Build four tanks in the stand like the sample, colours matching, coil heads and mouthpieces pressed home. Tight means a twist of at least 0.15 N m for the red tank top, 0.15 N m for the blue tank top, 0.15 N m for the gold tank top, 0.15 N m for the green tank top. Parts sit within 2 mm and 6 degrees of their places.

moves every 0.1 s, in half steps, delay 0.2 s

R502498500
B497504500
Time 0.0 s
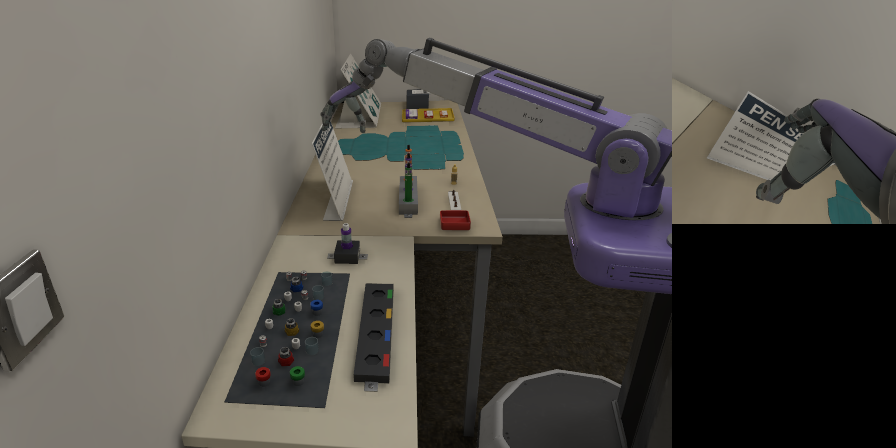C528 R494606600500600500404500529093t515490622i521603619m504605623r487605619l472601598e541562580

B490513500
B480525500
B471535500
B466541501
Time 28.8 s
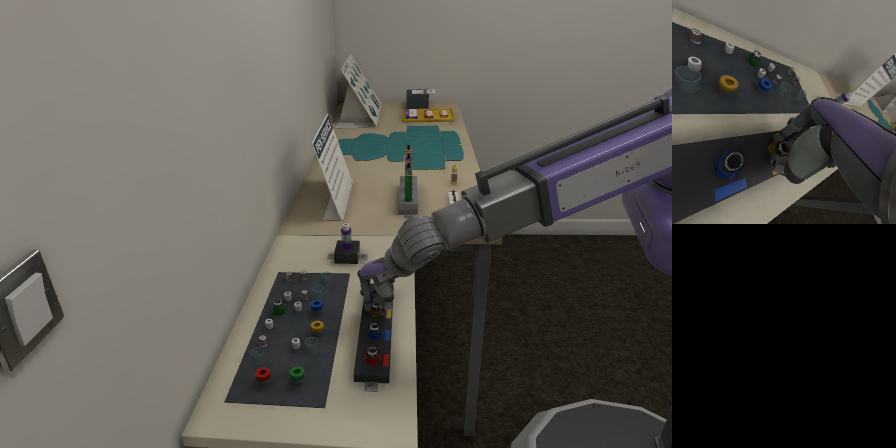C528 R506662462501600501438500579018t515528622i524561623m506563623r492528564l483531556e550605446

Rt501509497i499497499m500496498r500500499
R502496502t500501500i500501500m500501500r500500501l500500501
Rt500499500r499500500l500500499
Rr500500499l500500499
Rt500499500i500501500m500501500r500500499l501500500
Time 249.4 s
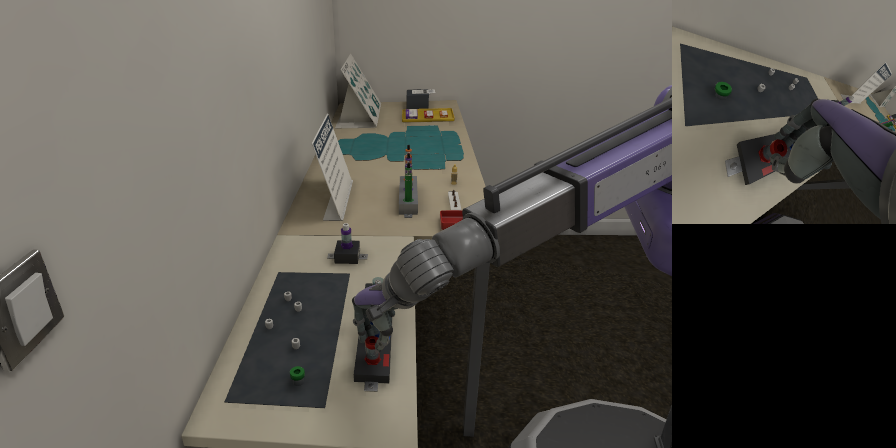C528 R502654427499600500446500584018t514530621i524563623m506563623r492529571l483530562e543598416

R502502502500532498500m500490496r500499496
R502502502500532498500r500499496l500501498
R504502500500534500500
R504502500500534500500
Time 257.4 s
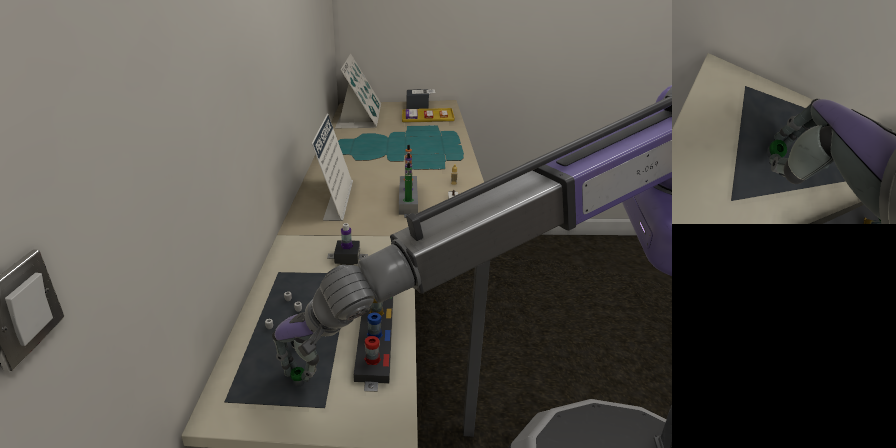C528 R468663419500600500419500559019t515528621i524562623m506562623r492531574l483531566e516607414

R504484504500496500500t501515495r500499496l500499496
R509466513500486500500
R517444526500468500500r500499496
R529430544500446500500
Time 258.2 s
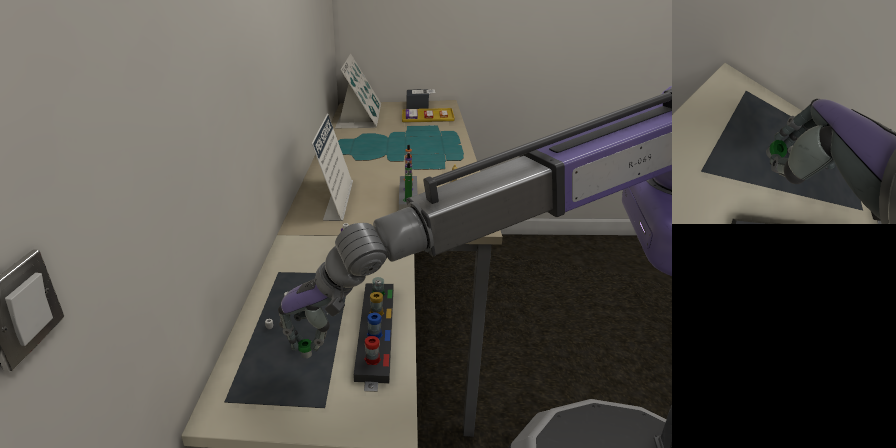C528 R473650426501600500404501528018t515528621i524562623m506562623r492528567l483530558e524595429

R550488578498398500500
R552496578500394500500
R553498580498390500500
R557498585498386498500
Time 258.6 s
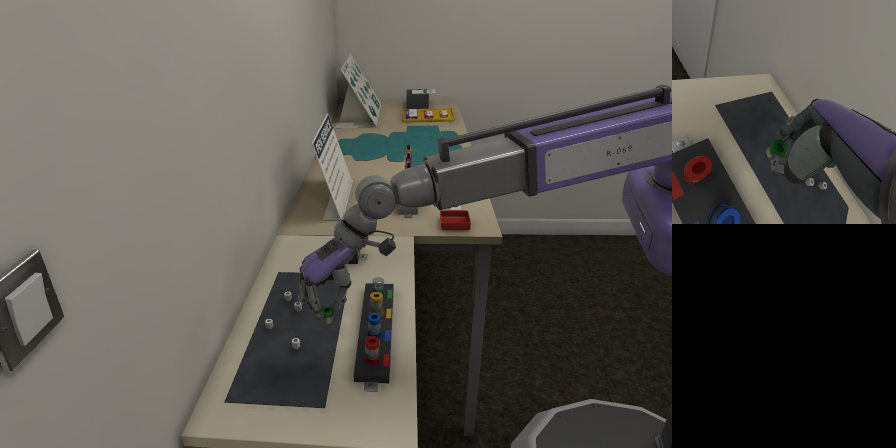C528 R484644443500600501412500453018t515528621i524562623m506562623r492529565l483531557e532590464

R557498587498384498500
R559498587498382498500
R557498585500384498500
R557498585500388496500
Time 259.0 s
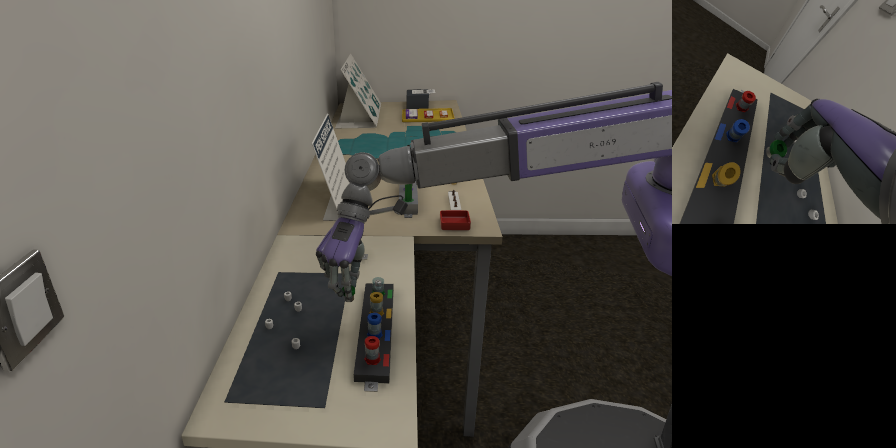C528 R494644457499600501460500408018t515528621i524562623m506562623r492529564l483531556e527590481

R550502576500400496500
R543506563501416494500
R531512546502438496500
R521516531502460496500
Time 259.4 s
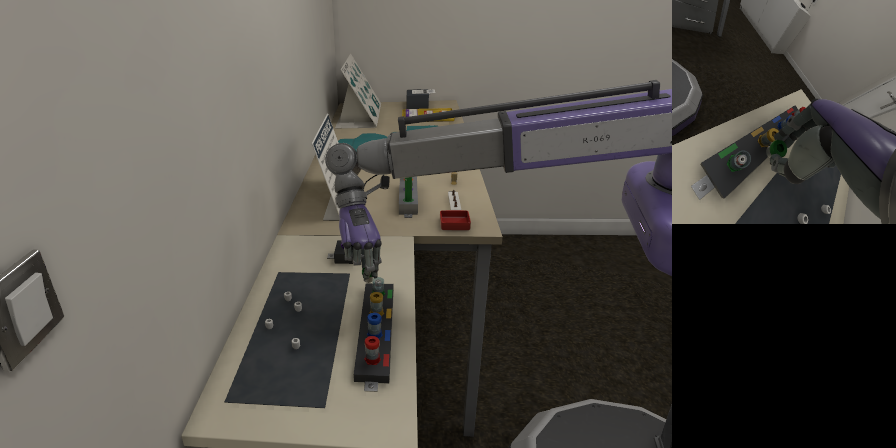C528 R504644473498600499533500405018t515528621i524562623m506562623r492529564l483531556e518591493

R510512515
hold
R502500502500498498500
hold
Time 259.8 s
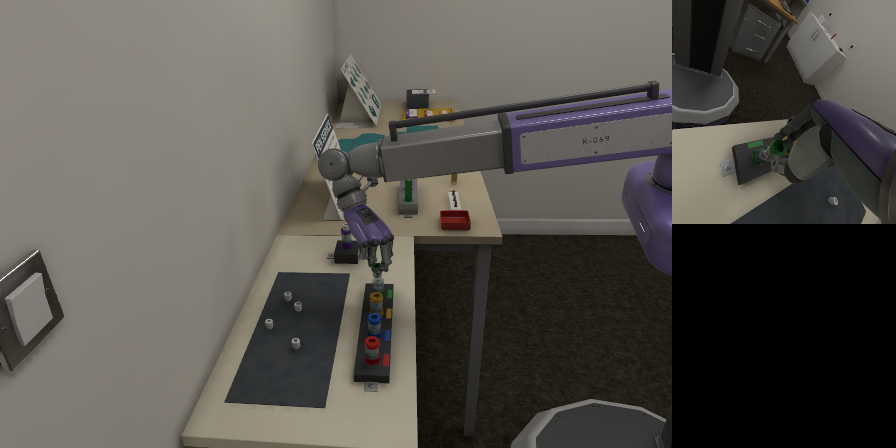C528 R509647479499600500560500420018t515528621i524562623m506562623r492529564l483531556e514593495

hold
hold
R502500500
R502504500
R504508500498500500500
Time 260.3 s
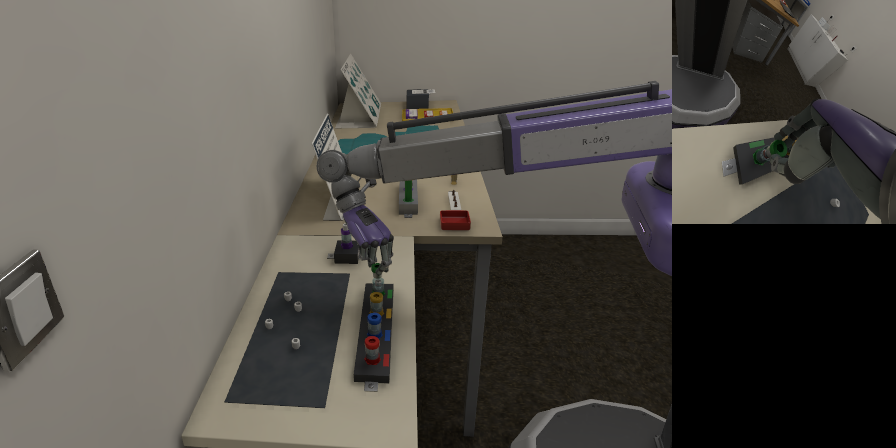C528 R509647479500600500561500421018t515528621i524562623m506562623r492529564l483531556e514593495

R504510500
R502510500
R502510500498500500500
R502510502i498492498m500493497
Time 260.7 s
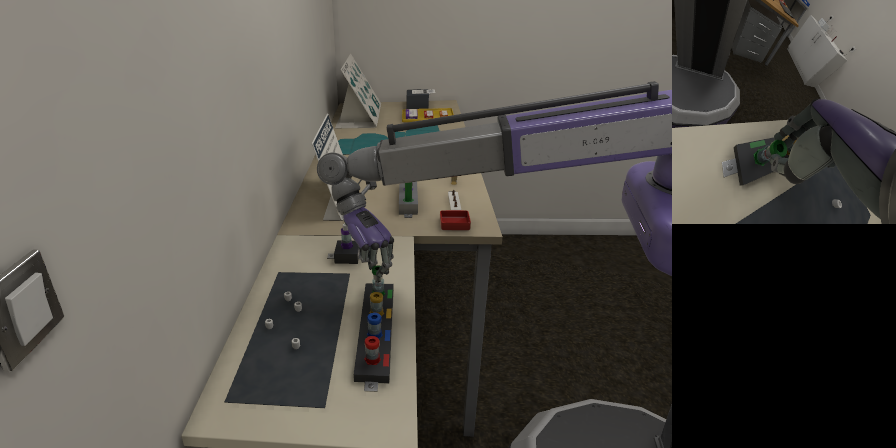C528 R509649479500600499561499421018t515528621i524562623m506562623r492529564l483531556e513596495

R502510502
R502510502
R502510500
R502506500
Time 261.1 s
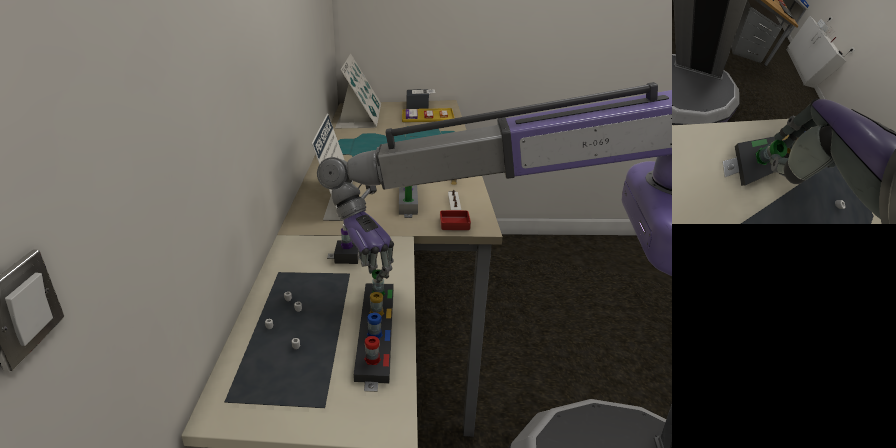C528 R509652479501600498561498421019t515528621i524562623m506562623r492529564l483531556e513598495

R502502500
hold
hold
R502500500502526500500
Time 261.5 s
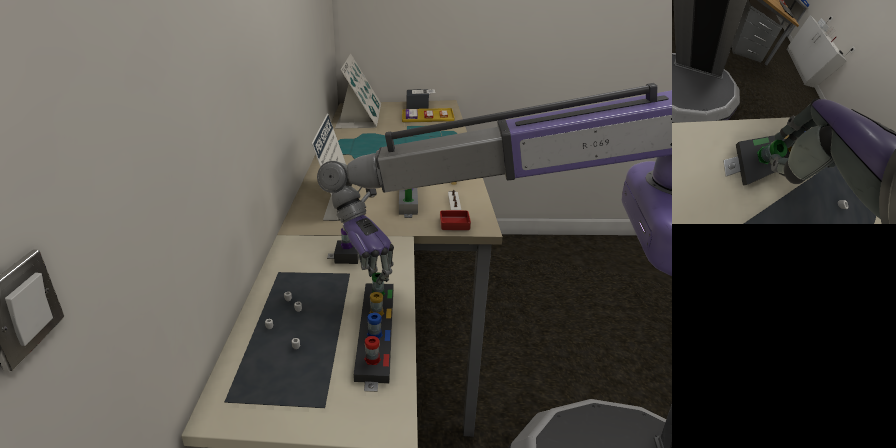C528 R509653479501600498561498421019t515528621i523562623m506562623r492529564l483531556e513599495

R502500498504554500500
R502500500504584500500
R500500500502604502500
R500500502500616502500
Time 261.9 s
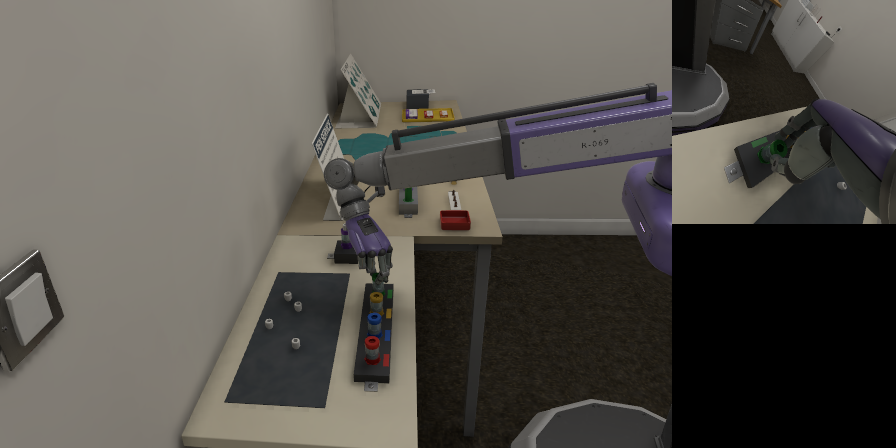C528 R509653479500600500541500409018t514528621i523562623m506562623r492529564l483531556e517599497

R500500502500618502500
R500500502500618502500
R502500502500618502500
R502500502500618502500
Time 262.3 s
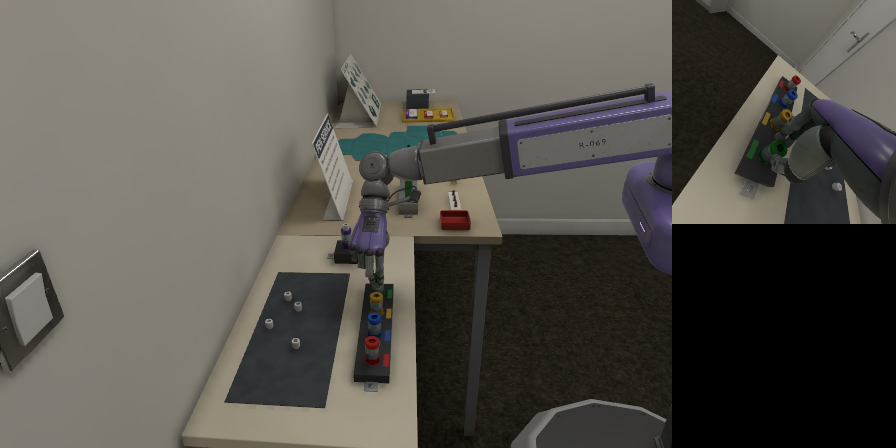C528 R508653479501600500456501410018t514528621i523562623m506562623r492529564l483531556e541598499

R502500504502618502500
R502500504502612502500
R502500502502606502500
R502500500502600502500
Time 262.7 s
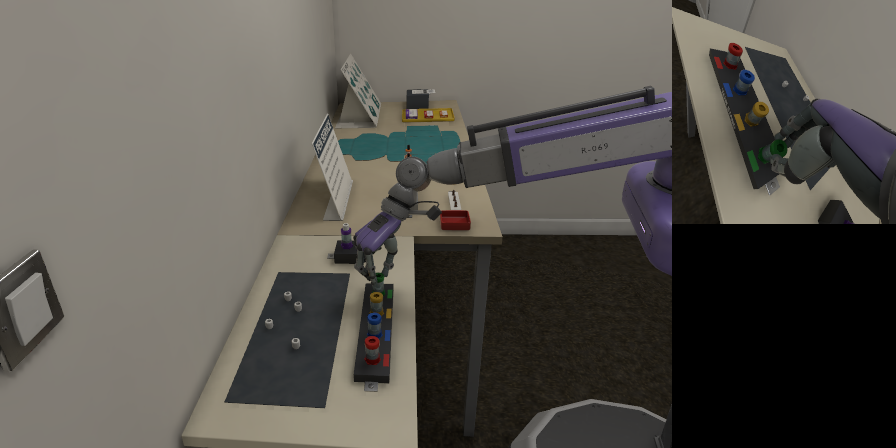C528 R509653479501600500409501459018t514528621i524562623m506562623r492529564l483531556e554597491

R502502500502598500500
R502502500502600500500
R504500502502608500500t501514496m500494498
R504500502504616500500
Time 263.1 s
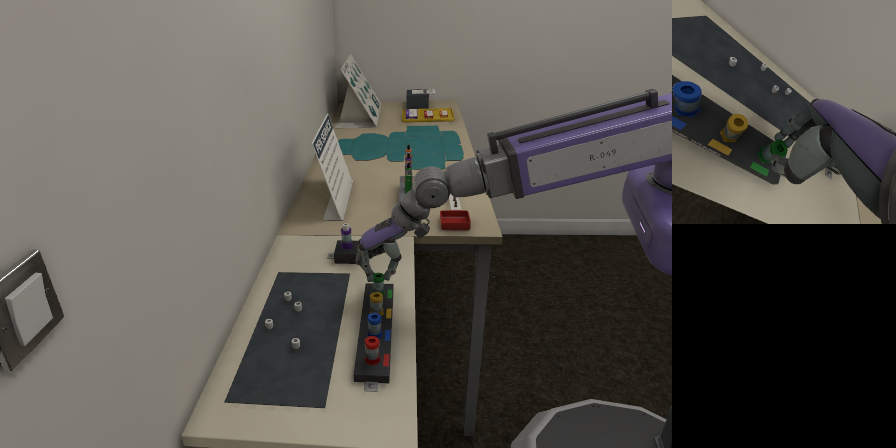C528 R509653479501600499403501526018t514529621i524562623m506562623r492529564l483531556e561597476

R502500502504620500500
R502500502504620500500
R502500502502618498500
R504500500500620498500
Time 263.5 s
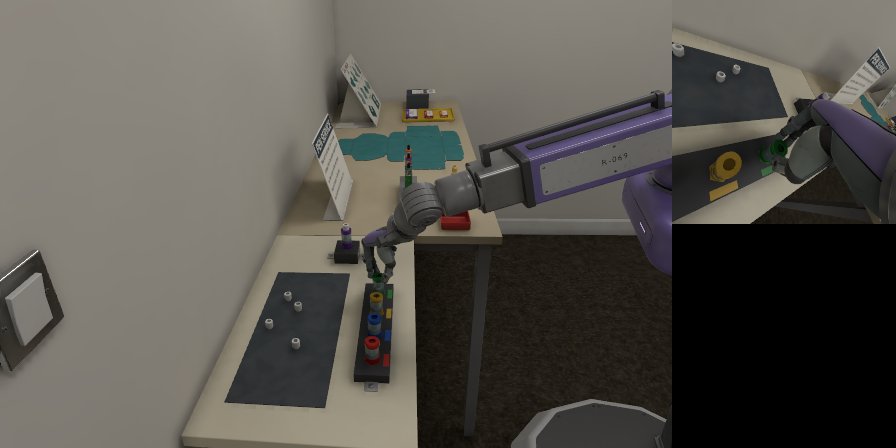C528 R509653479499600499449500586019t513529621i524562623m506563623r492529564l483531556e553597461

R504500500500618498500
R504500500500620496500
R502500500500620496500
R502500500500614498500
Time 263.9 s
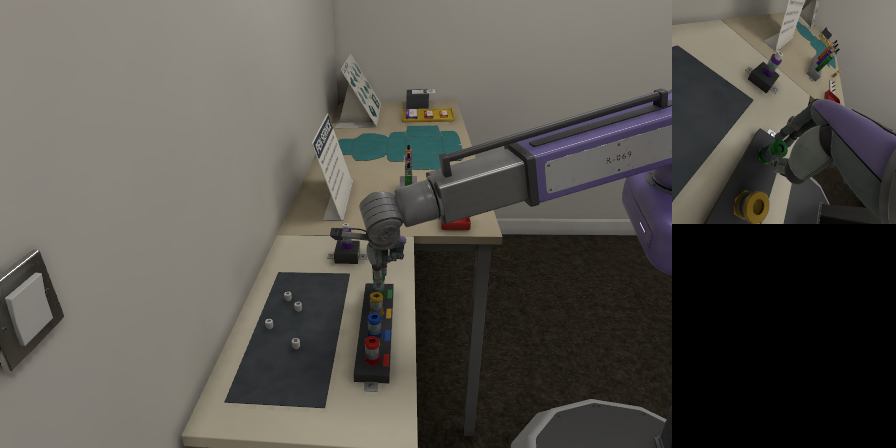C528 R509653479498600500537501593019t513529621i524562623m506562623r492529564l483531556e528598455

R502500498500594498500t504514496m500493498
R502500500498570498500
R502500500498538498500
hold
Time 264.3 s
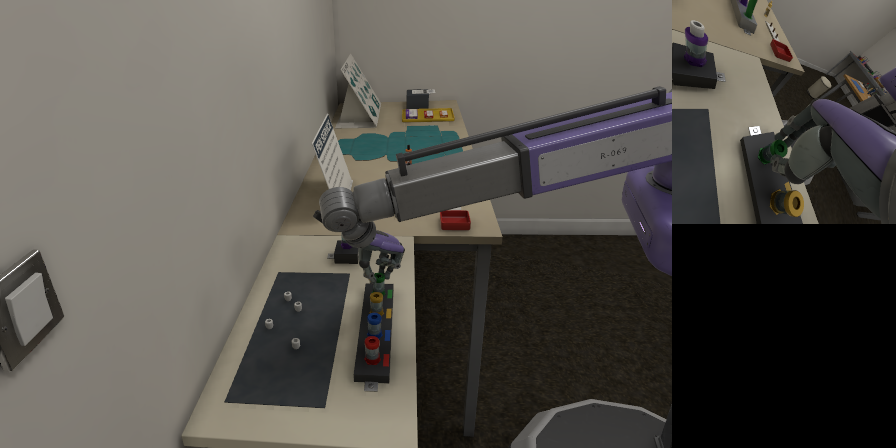C528 R509653479499600501586500552019t514528621i524562623m506562623r492529564l483531556e513598462

hold
Rt502513496m500494498
R502498500t501506498i500497499m500497499r500500499
Rt500499500i500501500m500501500r500500499l499500500
R500498500500496500500r499500500l499500500
R500498502500476500500m500501500r499500500l501500500
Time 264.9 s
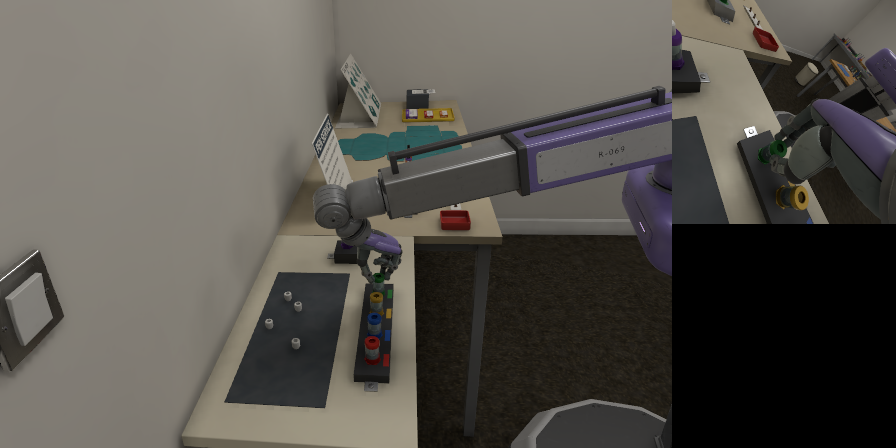C528 R510653479500600501589500546020t515527622i524563623m506562623r492529564l483531556e512598463

R498496502500450500500t500499500i500501500m500501500r501500500l501500500
R500496500500420500500t500498500i500502500m500502500r501500500
R500496500500398500500t500495500i500506500m500506500r500500502l500500502
R502498500500386500500t500496500i500506500m500508499r499500503l500499505
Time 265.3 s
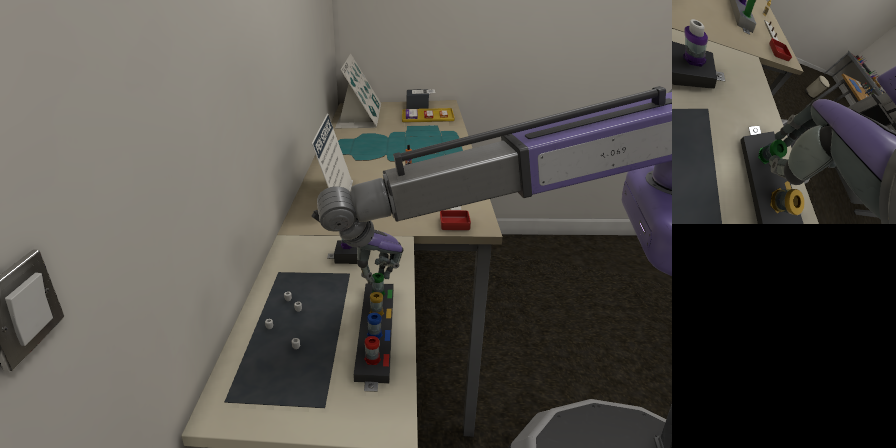C528 R509653479500600500571500570024t515526622i524565623m506564623r493529565l483531556e517598458

R504498502500384500500t500498500m500505499r499502509l499500509
R504498502502382500500t500501500m500502500l500500506
R504496500502382502500r499501506l500501508
R502496500500382502500r499501505l500501506
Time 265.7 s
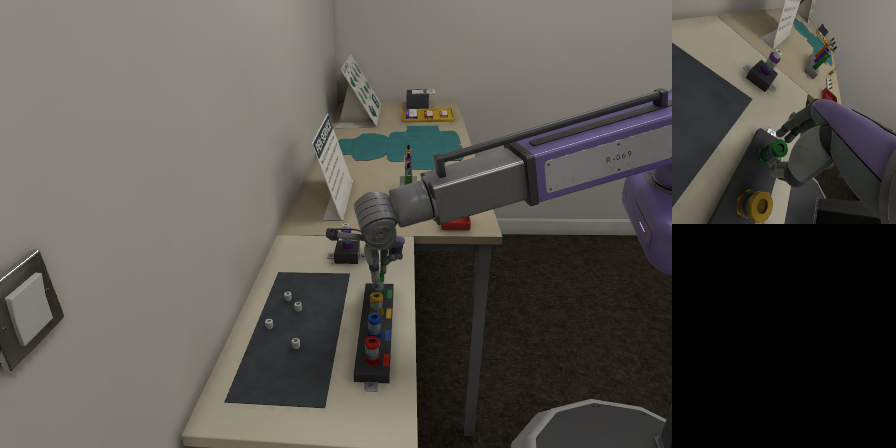C528 R509653479501600500502500600033t515523622i524571623m506571623r492530573l482531564e536598454

R502498500500382502500r500501503l500501502
R502498502500384502500r500501502l500501502
R504498500500384502500l500501502
R504496502498390502500l500501503
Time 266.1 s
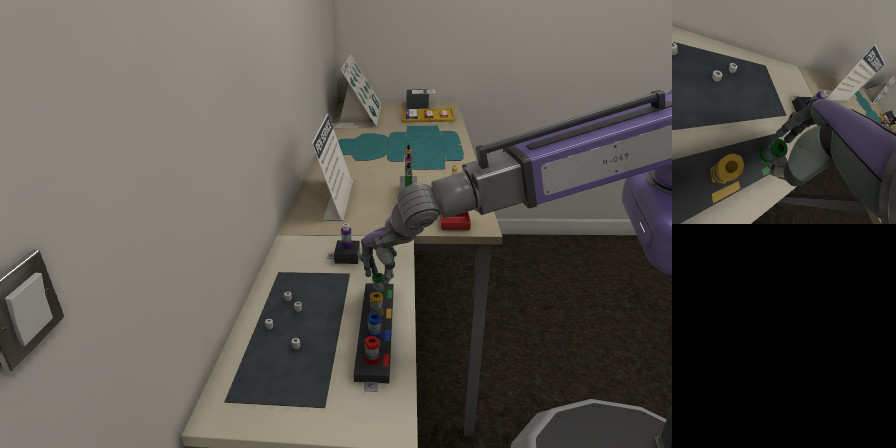C528 R509653479501600500429500571032t515524622i524571623m506571623r491531577l482532568e555597463

R502498502498396502500
R500496504498402502500
R500496504498404502500
R500496504498400502500
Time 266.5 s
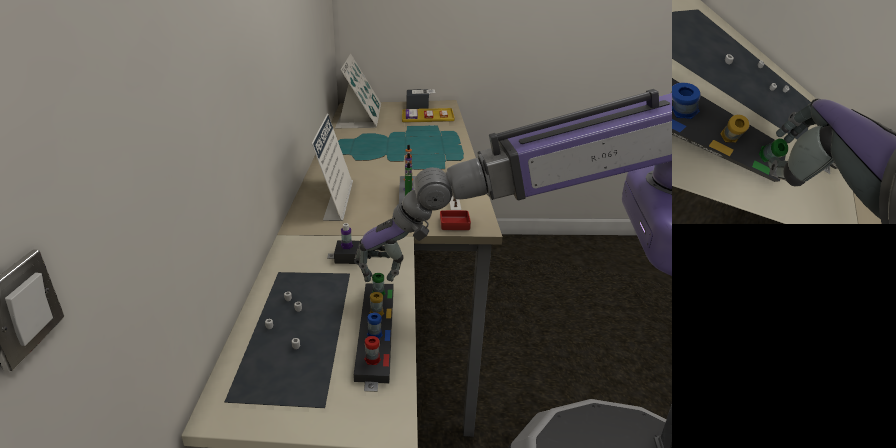C528 R509653479501600501400501507032t515524622i524571623m506571623r491532578l482532570e561596478

R500498502498392502500
R500498502496386500500
R500498502496384500500
R500496502496382500500
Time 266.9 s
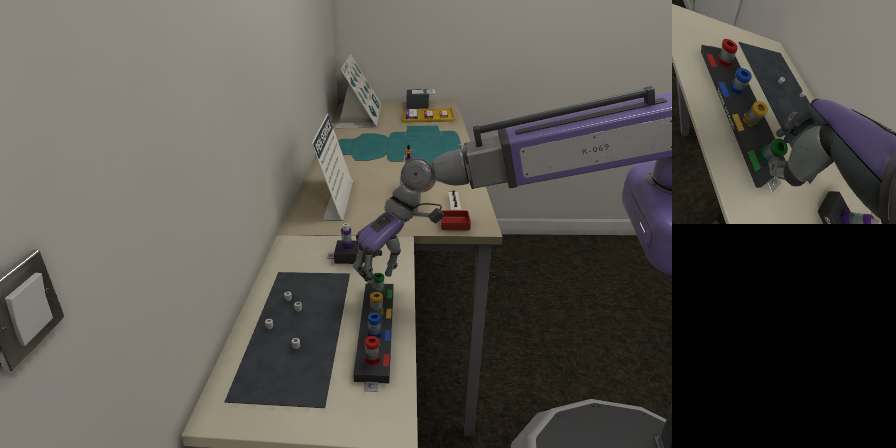C528 R509653479500600502420501440032t515524622i524571623m506571623r491532579l482532570e553597492

R500496502498382500500
R500496500498382498500
R500498500498382498500
R500498500498382496500
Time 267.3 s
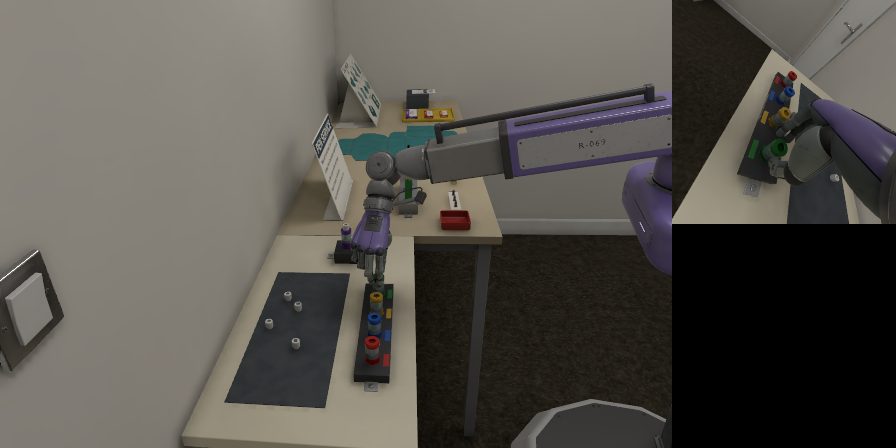C528 R509653479499600501477501403032t515524622i524571623m506571623r491532579l482532570e539597500

R500496502498382496500
R500496500500388496500
R502496500500408498500
R502496500500432498500
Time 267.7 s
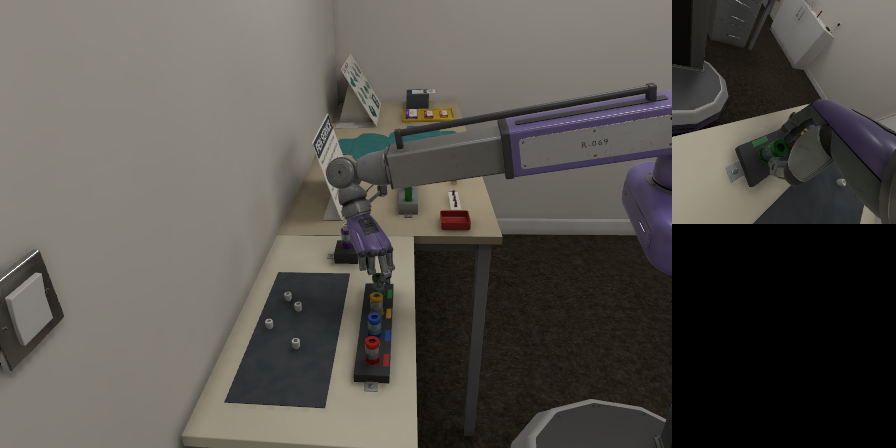C528 R509653479499600501561501421032t515524622i524571623m506571623r491532579l482532570e514598494

R502496500500462498500
R502498502500486498500
hold
hold
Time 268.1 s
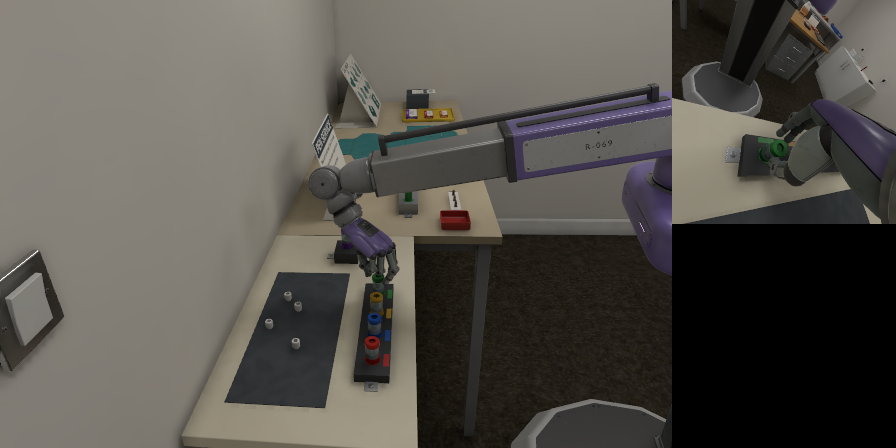C528 R509653479500600500582500443032t515524622i524571623m506571623r491532579l482532570e509598488

Rm500499500
Rt500504500i500497500m500495500
Ri500496500m500494500
Rt500504500i500496500m500494500
Rt500504500i500496500m500494500
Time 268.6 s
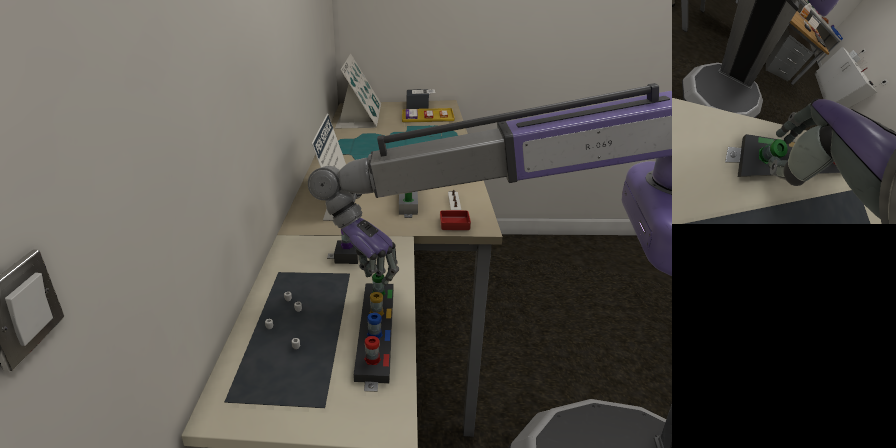C528 R509653479500600500582500443026t515526622i524569623m506567623r491532579l482532570e509598488

Rt500504500i500496500m500494500
Rt500499500i500496500m500500499
Ri500495500
Rt500503500i500499500m500496499
